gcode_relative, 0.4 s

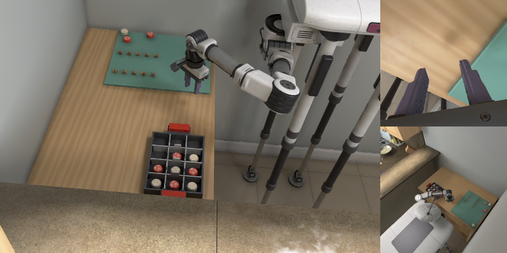R 551 111 87, 0 -3 -100, 70 -72 2, 42. Base. Camera 602 1287 1140, -4 -68 -74, -100 -3 8

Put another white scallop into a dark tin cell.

G91 G1 X-12.5 Y-94.4 Z-2.2 A-0.4 B0.3 C0.0 S42.0
